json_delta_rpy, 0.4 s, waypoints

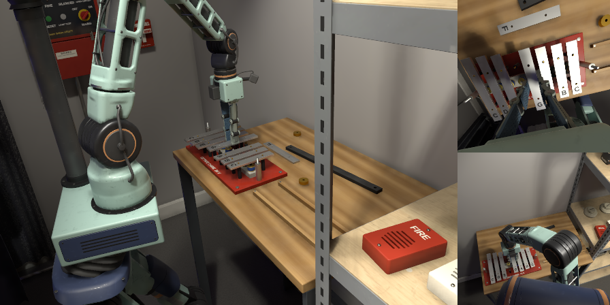R 353 241 94, -1 -1 -100, 21 -98 1, 24. Base. Camera 109 -840 577, 19 88 -44, 96 -25 -10

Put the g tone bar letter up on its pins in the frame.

{"arm": {"position": {"x": 0.2, "y": -0.1, "z": -2.3}, "rotation": {"roll": 0.4, "pitch": 0.0, "yaw": 0.0}, "grip": 0.12}}
